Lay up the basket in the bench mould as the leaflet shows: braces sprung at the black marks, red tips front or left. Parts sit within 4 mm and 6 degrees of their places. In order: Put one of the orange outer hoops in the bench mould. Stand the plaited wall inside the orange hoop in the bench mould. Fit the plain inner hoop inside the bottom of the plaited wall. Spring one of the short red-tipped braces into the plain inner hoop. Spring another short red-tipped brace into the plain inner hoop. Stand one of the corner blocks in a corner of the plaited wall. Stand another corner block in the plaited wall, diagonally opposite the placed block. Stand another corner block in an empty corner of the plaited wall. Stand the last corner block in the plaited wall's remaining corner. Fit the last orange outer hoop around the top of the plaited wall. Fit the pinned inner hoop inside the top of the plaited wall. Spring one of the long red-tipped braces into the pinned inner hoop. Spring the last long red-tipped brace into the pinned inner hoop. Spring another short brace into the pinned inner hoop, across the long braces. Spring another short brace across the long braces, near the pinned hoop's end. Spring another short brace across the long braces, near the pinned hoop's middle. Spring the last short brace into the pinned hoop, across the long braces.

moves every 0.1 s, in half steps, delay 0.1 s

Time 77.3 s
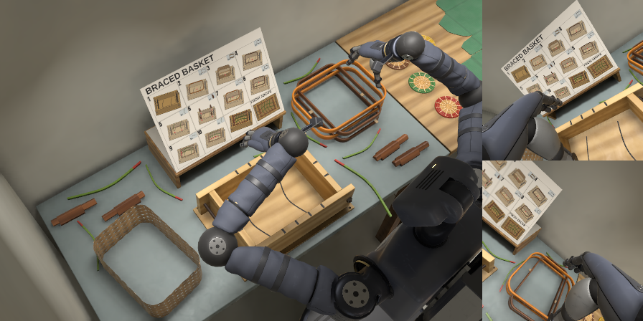C559 R588829526500600500436500577096t515488623i521606624m504606625r487607622l472604602e667830505 L514840461500600500564500424096t515512623i521394624m504394625r487393622l472396602e483813380

hold
B500500503
B500500509
B500500519
B500500529
R497500498 L497500498 B500500538
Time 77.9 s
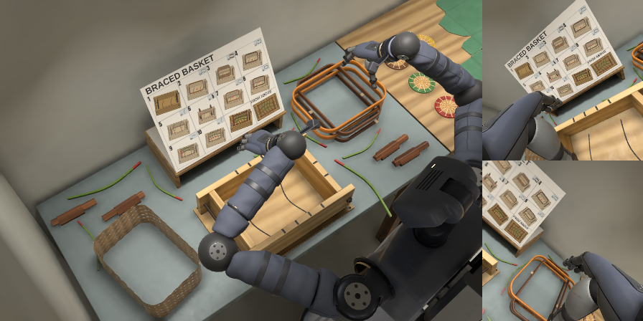C559 R582829525500600500433500574096t515488623i521606624m504606625r487607622l472604602e664830506 L511840457500600500567500426096t515512623i521394624m504394625r487393622l472396602e483813376

L498500496 B500500546
B500500554
R498498499 B500500561
B500500567
L498500499 B500500573
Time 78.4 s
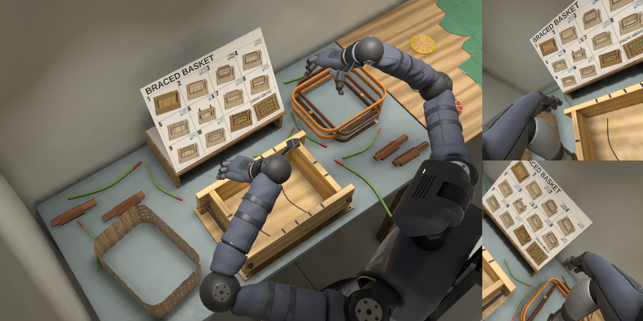C559 R554829516500600500420500560096t515488623i521606624m504606625r487607622l472604602e639830513 L497840436500600500580500440096t515512623i521394624m504394625r487393622l472396602e485813352

R499500497 L499500497 B500500577
B500500579
B500500581
B500500582
B500500582
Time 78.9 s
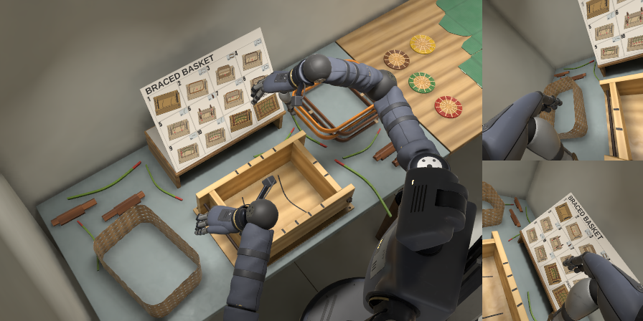C559 R516829492500600500406500534096t515488623i521606624m504606625r487607622l472604602e599830514 L485840399500600500594500466096t515512623i521394624m504394625r487393622l472396602e497813316

B500500581
R500498500 B500500578
B500500574
B500500569
B500500564
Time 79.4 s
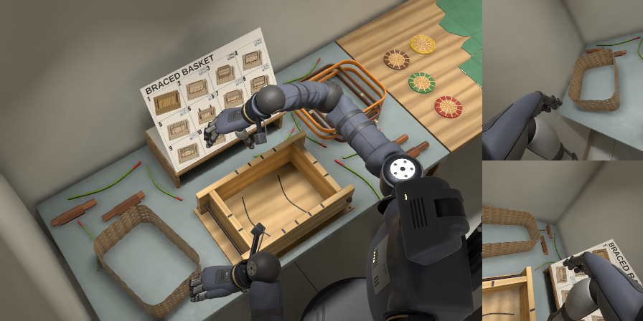C559 R486829459500600500400500506096t515488623i521606624m504606625r487607622l472604602e559830504 L484840360500600500600500495096t515512623i521394624m504394625r487393622l472396602e519813284

R502500501 B500500557
B500500550
B500500541
R501500503 L501500503 B500500532
B500500523
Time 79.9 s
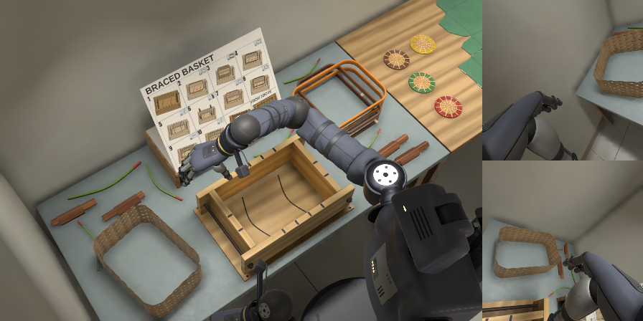C559 R473829433500600500401500487096t515488623i521606624m504606625r487607622l472604602e534830490 L489840336500600500599500514096t515512623i521394624m504394625r487393622l472396602e540813267

R501500503 L498500503 B500500514
R502500504 L498498503 B502500505
B511500500
B526500499
L494504499 B541500500
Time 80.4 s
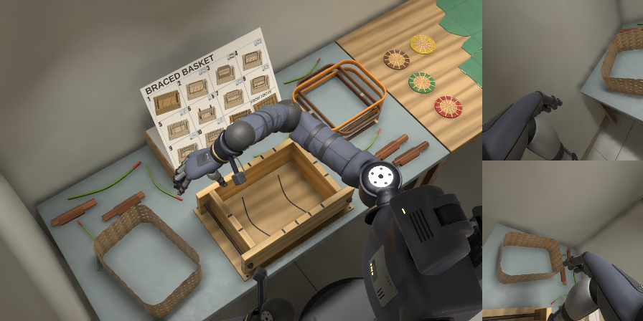C559 R469829428499600500401499483096t515488623i521606624m504606625r487607622l472604602e527830486 L488839332500600500599500517096t515512623i521394624m504394625r487393622l472396602e543813264

B551500500
B554500500
B550500500
B540500501
B527500501
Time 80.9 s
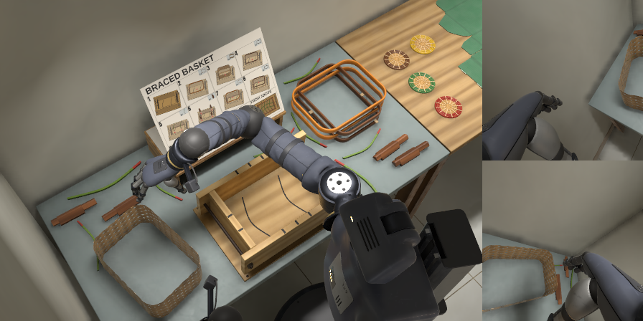C559 R442830423500600500401500483096t515488623i521606624m504606625r487607622l472604602e503830482 L461840327501600500599499517096t515512623i521394624m504394625r487393622l472396602e518813259

B511500499
B502500494
B499500487
B499500477
R496502502 L496502502 B500500468
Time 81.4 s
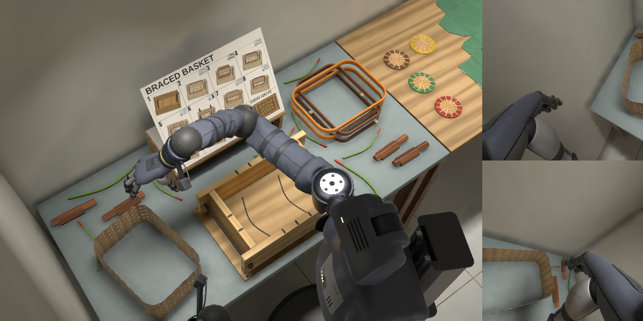C559 R440829426500600500401500485096t515488623i521606624m504606625r487607622l472604602e497830482 L456839329500600500599500515096t515512623i521394624m504394625r487393622l472396602e510813259

B500500459
R501500503 B500500451
B500500444
R503498502 L501498503 B500500438
B500500432
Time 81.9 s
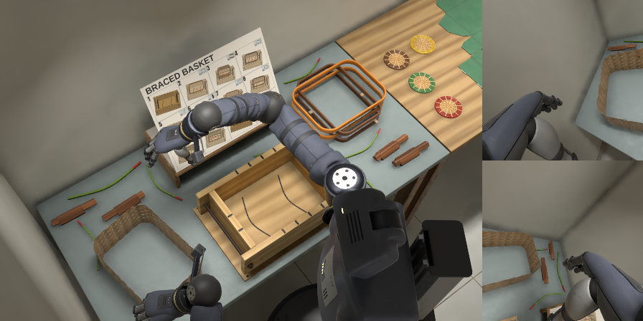C559 R451829450500600500400500503096t515488623i521606624m504606625r487607622l472604602e517830494 L451840352500600500600500497096t515512623i521394624m504394625r487393622l472396602e493813272

B500500427
R502500501 B500500424
B500500421
B500500418
R502500501 B500500417
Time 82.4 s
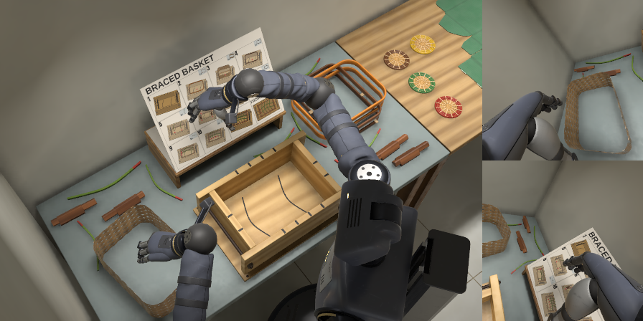C559 R479829483500600500405500531096t515488623i521606624m504606625r487607622l472604602e553830507 L451840389500600500595500470096t515512623i521394624m504394625r487393622l472396602e470813300

L502500501 B500500417
B500500418
B500500420
B500500424
B500500428
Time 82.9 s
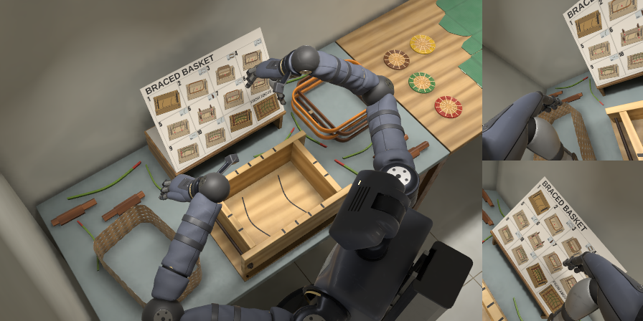C559 R518829509500600500418500558096t515488623i521606624m504606625r487607622l472604602e596830509 L463840428500600500582500442096t515512623i521394624m504394625r487393622l472396602e454813337

L499500497 B500500433
B500500439
R498500499 B500500446
R497498498 B500500453
B500500461
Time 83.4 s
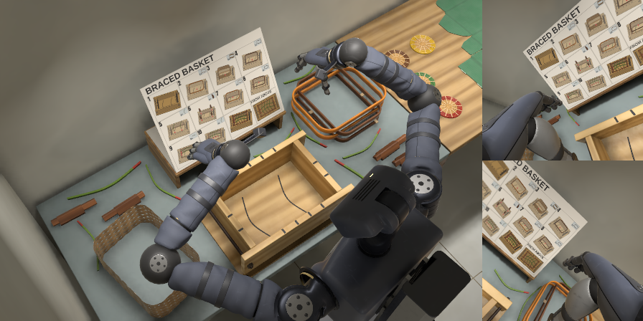C559 R551829520500600500434500575096t515488623i521606624m504606625r487607622l472604602e629830501 L479840453500600500566500425096t515512623i521394624m504394625r487393622l472396602e450813369

B500500470
R498500499 L497498498 B500500479
B500500488
R497500498 L498500496
hold
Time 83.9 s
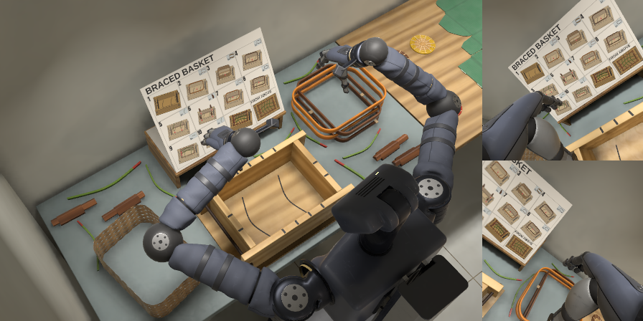C559 R564829522500600500441500580096t515488623i521606624m504606625r487607622l472604602e642830496 L486840462500600500560500420096t515512623i521394624m504394625r487393622l472396602e450813382

hold
hold
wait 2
Ri501500500r500495501
Rm501500500r500472499l501485506
Ri502500500m502500500r501440477l505454502
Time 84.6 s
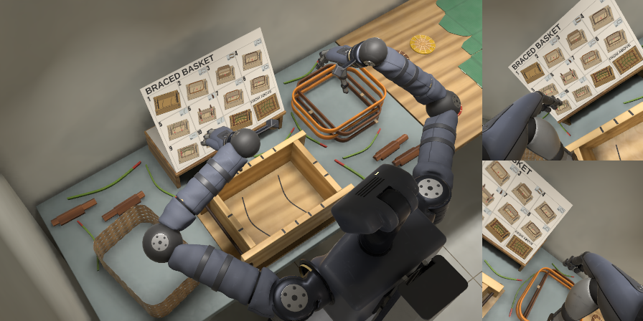C559 R564829522500600500441500580096t515488623i521606624m504606625r487606622l472604602e641830496 L486840461500600500560500420096t515512623i521394624m504394625r487393622l472396602e450813382

Rr502441452l507437478
Rr505466447l506453454
Rr503492468l504481457
Rr500500492l500500479
Rr500500498l501500496
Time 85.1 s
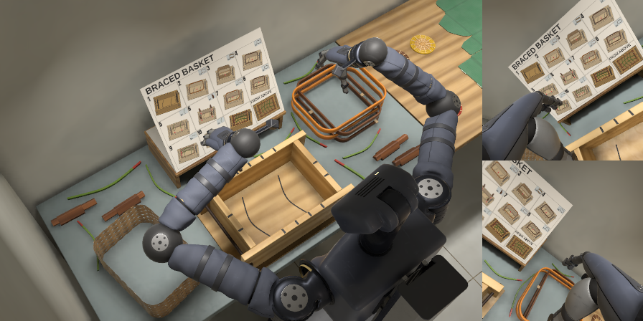C559 R564829522500600500441500580096t515488623i523606624m506606625r490540569l478538567e641830496 L486840461500600500560500420096t515512623i521394624m504394625r487393622l472396602e450813382

R500498500r499500498l501500497 L500498500
R500490500e500490500 L500488500e500490500
R500476500l500500498e500474500 L500474500e500474500
R501460498e500462500 L501462498e500462500
R501450498e497456501 L501452498e500456500
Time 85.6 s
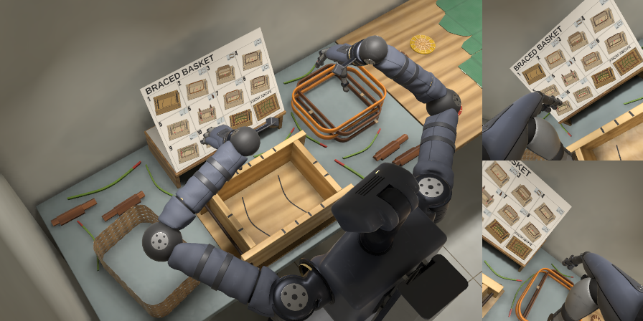C559 R564827522500600500441500580096t515488623i523606624m506606625r490540567l479539560e641828496 L486837461500600500560500420096t515512623i521394624m504394625r487393622l472396602e450811382

R498448499e496454502 L500448500e502454501
R498458499l500501500e497460501 L498456499e500460500
R500460500e500460500 L498460499e500460500
R500458500e500458500 L500458500e500458500
R500458500e500460500 L500460500e500458500
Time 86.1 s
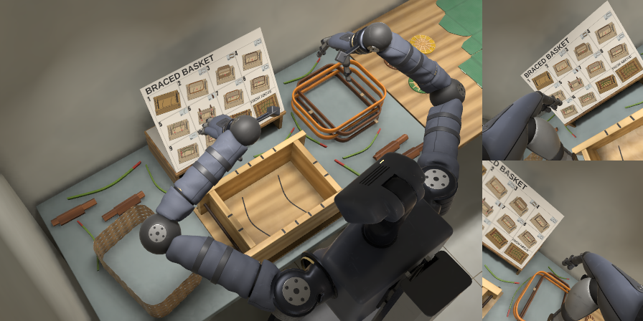C559 R563814522500600500440500580096t515488623i523606624m506606625r490540567l478539560e641816496 L486825461500600500560500420096t515512623i521394624m504394625r487393622l472396602e450799382

R500458500e500458500 L500458500e500458500
R500460500e503458499 L500460500e500460500
R500464500e503462499 L500462500e500462500
R500462500e500464500 L500462500e500462500
R501462498e500464500 L500464500e500462500
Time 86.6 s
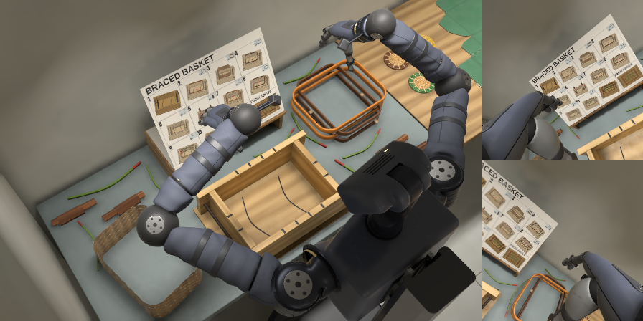C559 R564803522500600500441500580096t515488623i523606624m506606625r490540567l478539560e641805496 L486814461500600500560500420096t515512623i521394624m504394625r487393622l472396602e450788382

R501472498e505466499 L501472498e498468499
R500486500e507480497 Le498480499
hold
hold
L499498502
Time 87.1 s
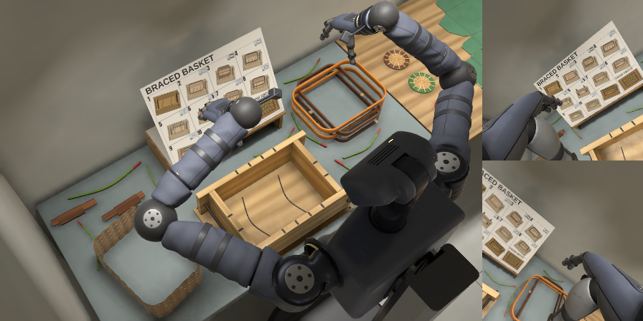C559 R564797522500600500440500580096t515488623i523606624m506606625r490540567l478539560e642798496 L486808461500600500560500420096t515512623i521394624m504394625r487393622l472396602e450782382

hold
R499498497t500502501i501496501m500498500 L499496497
R485500491491500511500t500510501i501486501m500489500 L494490487503510502500
R462502482479498522500t500511501i500486501m500488500 L483484473505522503500
R446500474468500530500t500513501i500489500m500488500 L469504455507532504500
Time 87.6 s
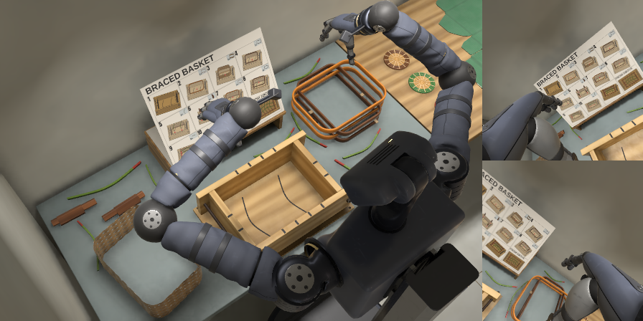C559 R562798521497600498440500580095t515491624i524600626m506603625r490540567l478539560e641799496 L486807460499600501558501418096t515512623i521394624m504394625r487393622l472396602e449782380

R439498470463500534500t500512500i500489500m500488500 L456532438510538504500
R436492466455502538500t500512500i500489500m500488500 L451552430511542505500
R436486466450504540500t500512500i500489500m500488500 L452556429512544503500
R442478469447506540500t500511500i500488500m500488500 L454558430511544502500
R445470471443508540500t500510500i500495500m500489500 L455558432511542502500
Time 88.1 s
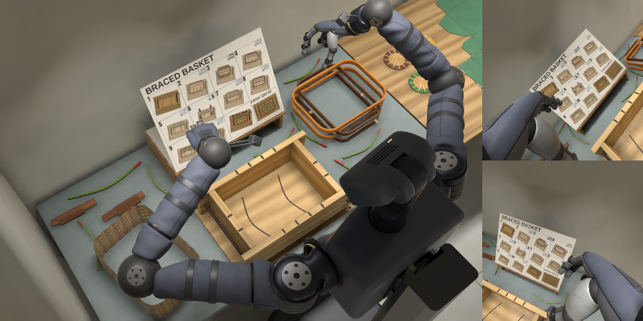C559 R545796511467586462440511579056t515510624i524580626m506583625r490540567l478539560e635805497 L475816445497599510525511404096t515512623i521394624m504394625r487393622l472396602e443793350

R450462479441510539500t500508500i500494500m500495500 L455558432512542500500
R454456483438512537500t500503500m501496500 L455558432513544498500
R460452492439512535500t500503500 L454556434511542497500
R467452501440512533500t500503499i500497499m500497499r500500499l501500499 L453554439511540497500
R474452512437512530500t500500499i500500499m500499500l501500500 L457554441511538497500
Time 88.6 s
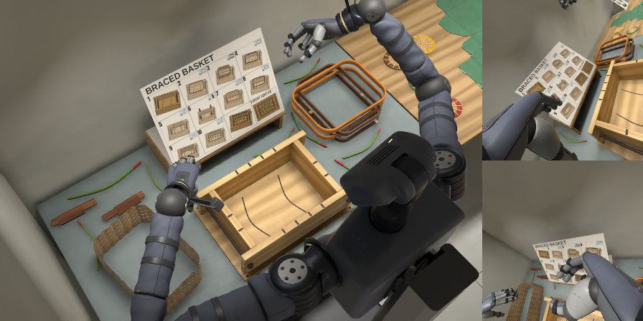C559 R531783505439539431439533572036t515521625i524571626m507572625r490540567l478539560e629814497 L463831427503598521487521403096t515512623i521394624m504394625r487393622l472396602e451797315

R477448519436512529500t500501500i500501500 L457556441511538497500
R482446529433514529500 L460548447508536498500
R485450536433514529500 L468538457507530497500
R491454546432512527500 L481524474505520499500
R496458556432512527500 L495510490503508499500
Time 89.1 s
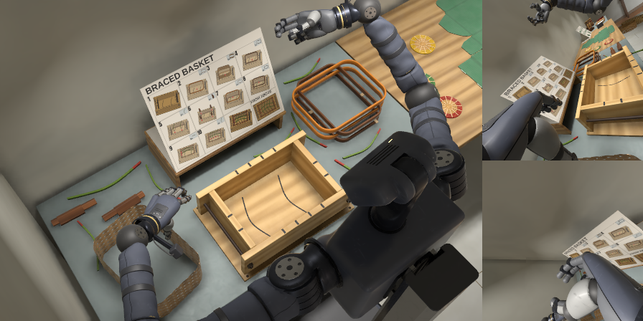C559 R525767511428478434435555553034t515523624i524572625m507571625r490540566l479539560e623821495 L453844412514595527458530414096t515512623i521394624m504394625r487393622l472396602e456795306

R504462563431512525500e479526492
R507470570432512524500
R508476575432512524500
R512484580431512525500
R514496584429512524500
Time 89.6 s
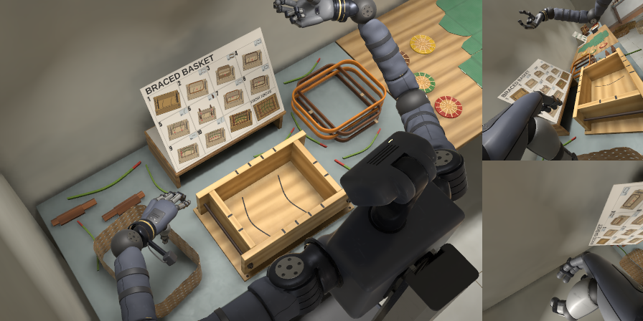C559 R525756530433431473426563521034t515523624i524572625m507571625r490540566l479539560e618826493 L452845411515595527455531416096t515512623i521394624m504394625r487393622l472396602e456795306

R520504587430512523500
R523514589432512524500
R525522590431512525500
R527534589431512525500
R530542589431512525500
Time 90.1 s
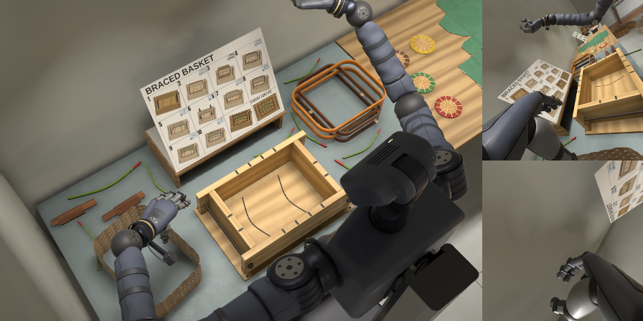C559 R531758556451419530413549491034t515523624i524572625m507571625r490540566l479539560e618829492 L452845411515595527455531416096t515512623i521394624m504394625r487393622l472396602e456795306

R532554585431512525500
R533560581432512527500
R528552562445510520500
R517534534467506512500
R508522517481504507500e517486503
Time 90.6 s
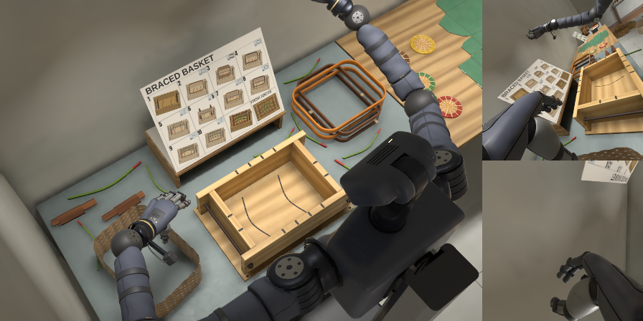C559 R539772579472443578404520480034t515523624i524572625m507571625r490540566l479539560e626825493 L452845411515595527455531416096t515512623i521394624m504394625r487393622l472396602e456795306

R506516513485504505500
R504516512486502503500
R508516514488502504500
R499514509488500504500e521462508
R501512510487502506500e537426513
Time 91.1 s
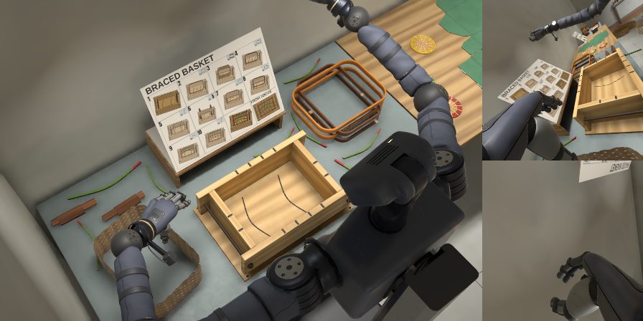C559 R541778583477454586403512481034t515523624i524572625m507571625r490540566l479539560e630821494 L452845411515595527455531416096t515512623i521394624m504394625r487393622l472396602e456795306

R512516515487504506500e536424510
R517520518485504505500e524452503
R512532519479504508500 L500500500
R516552528464508513500
R523568535455512517500
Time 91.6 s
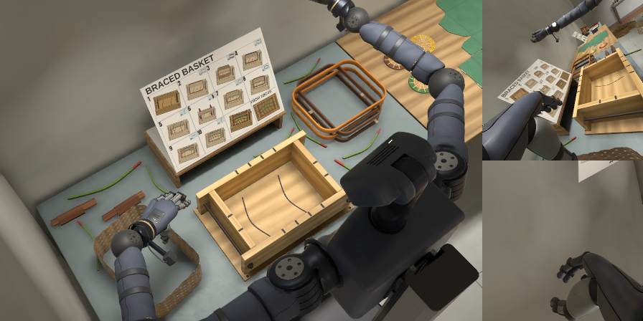C559 R544783588483465592402503483034t515523624i524572625m507571625r490540566l479539560e637806497 L452845411515595527455531416096t515512623i521394624m504394625r487393622l472396602e456795306

R531582538445514520500
R534598537438516525500
R535606531434520528500
R534612521434522528500
R531614510434522528500
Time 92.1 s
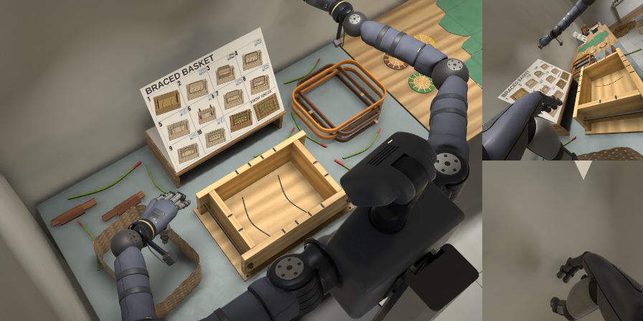C559 R552808597498514599402478502034t515523624i524572625m507571625r490540566l479539560e637798497 L452845411515595527455531416096t515512623i521394624m504394625r487393622l472396602e456795306

R529614499434522528500e484470504 Le499500502
R528610489435524526500
R528606482436526524500
R524604472437528522500
R521596466440528522500e481494505
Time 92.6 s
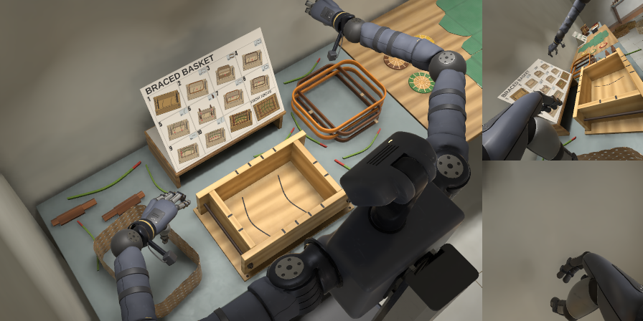C559 R561841596508568573414468539034t515523624i524572625m507571625r490540566l479539560e632791498 L452845411515595527455531416096t515512623i521394624m504394625r487393622l472396602e456795306

R518590462443526521500e490508501
R515586456444526519500e493516500
R514572454447524517500
R509562454454522514500
R507550458459520513500
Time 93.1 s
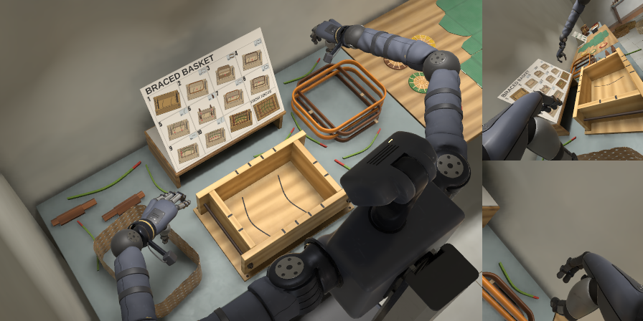C559 R566865584505596527432484571034t515523624i524572625m507571625r490540566l479539560e629793499 L452846411515595527455531416096t515512623i521394624m504394625r487393622l472396602e456795306

R506544459463520510500
R505528473475514506500
R502512489489506503500
R501502498497500501500
hold
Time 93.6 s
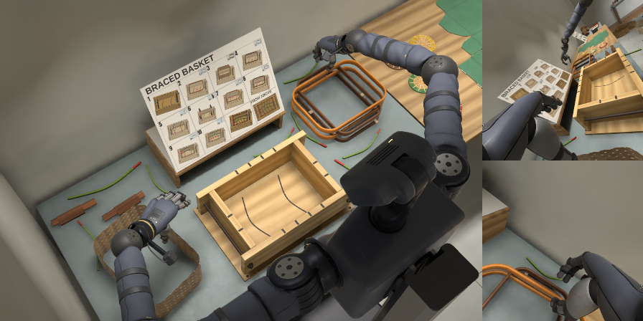C559 R567875575500600500443500582034t515523624i524572625m507571625r490540566l479539560e630797499 L452845411515595527455531416096t515512623i521394624m504394625r487393622l472396602e456795306

R500498500
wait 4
R502500501
hold
hold
R494526506
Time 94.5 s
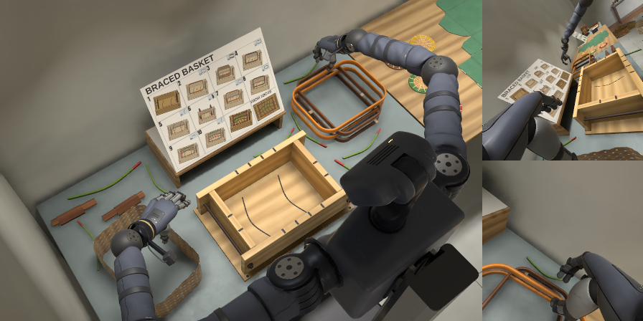C559 R567875575500600500443500582034t515523624i524572625m507571625r490540566l479539560e630797499 L452845411515595527455531416096t515512623i521394624m504394625r487393622l472396602e456795306

R490552513500498500500
R492568509498496499500
R496564507
R499554502
R500538500
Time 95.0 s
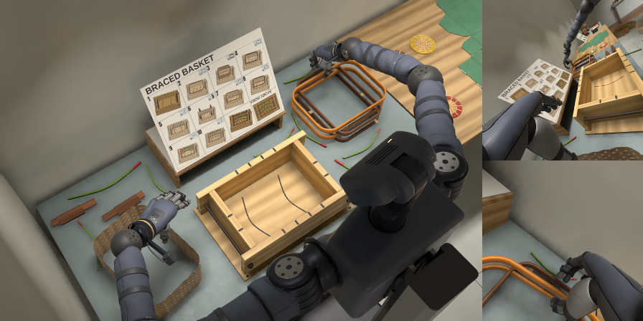C559 R565889577500600499441501581034t515523624i524572625m507571625r490540566l479539560e623807499 L452846411515595527455531416096t515512623i521394624m504394625r487393622l472396602e456795306

R501520498
hold
hold
hold
Rt500504500i500496500m500496500
Rt500505500i500495500m500495500
